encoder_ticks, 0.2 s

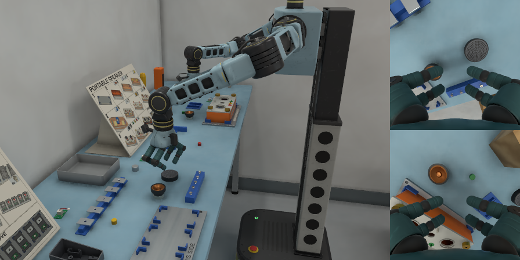R joints 53 34 -66 92 60 -93 99, 481 -143 86, -1 0 -100, 67 -74 0, 34, tips 19 -25 110, 19 25 110, -19 25 110, -19 -25 110. L joints 77 80 -102 81 -88 65 -115, 421 528 73, 0 0 -100, -43 -90 0, 35, tips 19 25 109, 19 -26 110, -19 -25 110, -19 25 110. Torso joints 755. Base. Camera 118 1439 597, 20 -90 -39, -98 -22 -1
2651,2432,1301,3099,2733,992,3176,34,19,-25,110,19,25,110,-19,25,110,-19,-25,110,2929,2960,884,2970,1044,2788,742,35,19,25,109,19,-26,110,-19,-25,110,-19,25,110,755,0,0,2048

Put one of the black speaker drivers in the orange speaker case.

2650,2437,1302,3101,2734,995,3173,34,19,-25,110,19,25,110,-19,26,109,-19,-25,109,2932,2962,885,2978,1038,2790,749,34,19,26,110,19,-26,110,-19,-25,110,-19,25,110,755,7,37,2049
